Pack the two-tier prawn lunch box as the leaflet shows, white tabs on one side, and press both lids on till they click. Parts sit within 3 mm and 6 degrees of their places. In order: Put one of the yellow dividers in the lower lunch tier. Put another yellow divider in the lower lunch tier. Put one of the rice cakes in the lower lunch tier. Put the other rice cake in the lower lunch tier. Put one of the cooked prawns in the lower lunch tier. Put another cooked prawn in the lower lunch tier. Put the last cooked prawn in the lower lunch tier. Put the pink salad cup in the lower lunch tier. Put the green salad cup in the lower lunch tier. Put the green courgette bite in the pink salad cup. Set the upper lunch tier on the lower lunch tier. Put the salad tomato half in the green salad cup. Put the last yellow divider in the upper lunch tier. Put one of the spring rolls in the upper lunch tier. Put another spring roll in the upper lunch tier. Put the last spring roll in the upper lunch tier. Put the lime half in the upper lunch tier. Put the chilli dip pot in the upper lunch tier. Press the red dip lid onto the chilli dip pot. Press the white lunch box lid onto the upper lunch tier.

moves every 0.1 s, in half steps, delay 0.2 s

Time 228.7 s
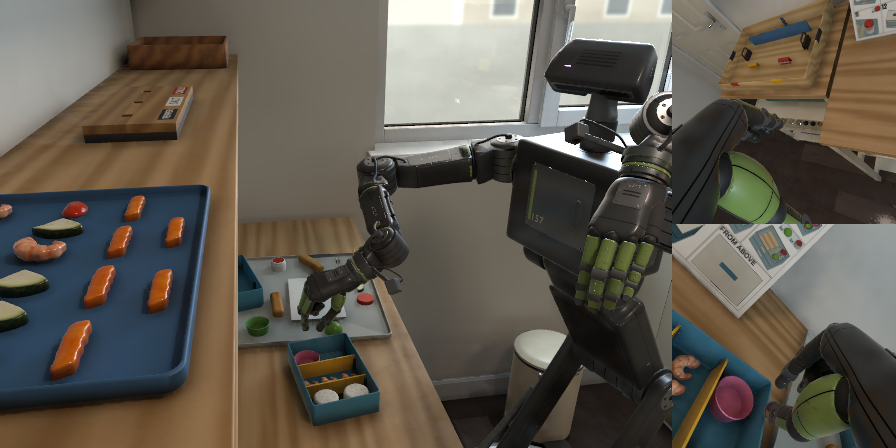C523 R489665492472596503409474469006t515532625i516562626m507544574r490540566l479539559e526612576 L589594413500600500563500578096t515512623i521394624m504394625r487393622l472396602e658587398

R417502564499492477500
R421502563499490477500
R421502563501490479500
R422504561501492479500e497496483
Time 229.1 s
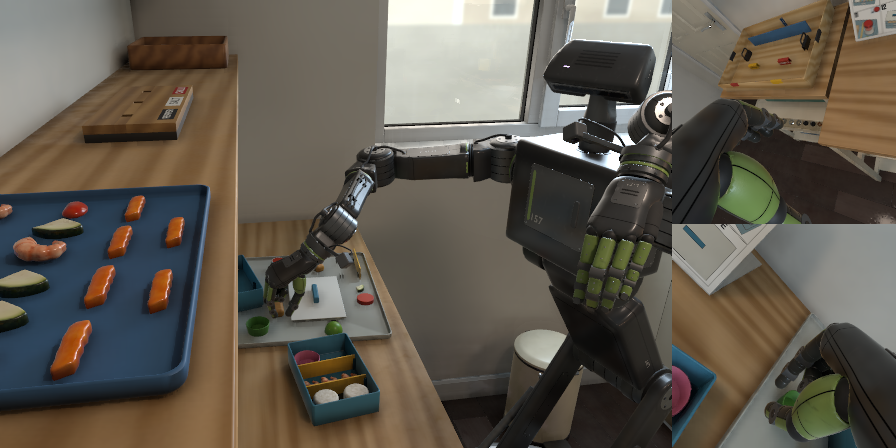C523 R469666508491600502408492463006t515532625i516562626m507544574r490540566l479539559e527609587 L588594414500600500563500578096t515512623i521394624m504394625r487393622l472396602e658587398

R433504553501494482500e495496470
R451502539501494487500
R476500522
hold
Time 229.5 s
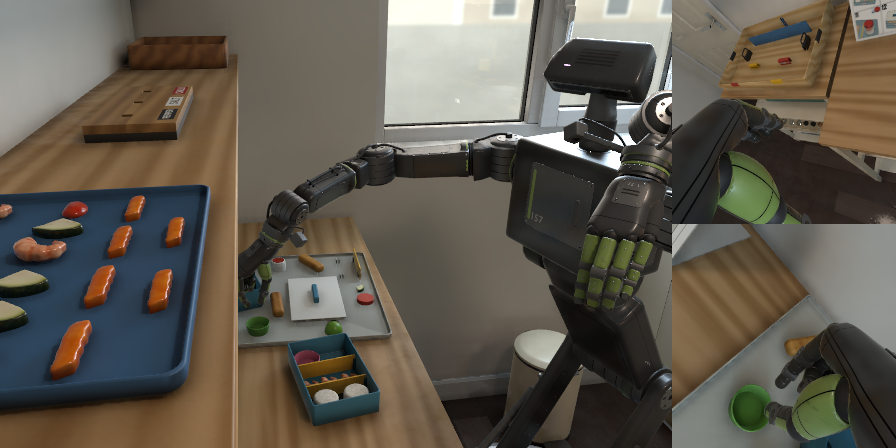C523 R455667518505600503410506458006t515532625i516562626m507544574r490540566l479539559e526608584 L588594414500600500563500578096t515512623i521394624m504394625r487393622l472396602e659587398

hold
hold
hold
hold
